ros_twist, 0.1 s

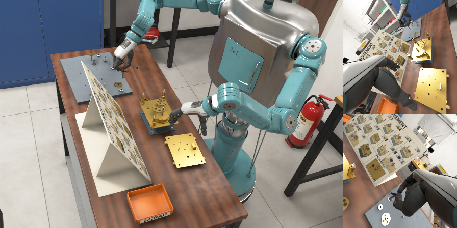R 521 -316 990, 6 0 -100, 100 2 6, 0, tips 17 36 106, 19 52 108, 7 44 65. L 559 122 1032, 0 0 -100, -42 91 0, 96, tips 15 12 123, 21 -106 124, 4 -106 125. Base. Camera 1267 646 1892, -55 -48 -68, -73 67 12

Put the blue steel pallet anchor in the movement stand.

right_twist: {linear: {x: 0.001, y: 0.227, z: 0.073}, angular: {x: 0.00, y: 0.00, z: 0.00}}
right_gripper: {position: 0.000}
right_thumb: {thumb_x: 0.000, thumb_y: 0.000, thumb_z: 0.000}
right_index: {index_x: 0.000, index_y: 0.000, index_z: 0.000}
right_middle: {middle_x: 0.000, middle_y: 0.001, middle_z: -0.013}
left_twist: {linear: {x: 0.000, y: 0.000, z: 0.000}, angular: {x: 0.00, y: 0.00, z: 0.00}}
left_gripper: {position: 0.096}
left_thumb: {thumb_x: 0.000, thumb_y: 0.000, thumb_z: 0.000}
left_index: {index_x: 0.000, index_y: 0.000, index_z: 0.000}
left_middle: {middle_x: 0.000, middle_y: 0.000, middle_z: 0.000}
cmd_vel: {linear: {x: 0.000, y: 0.000}, angular: {z: 0.00}}
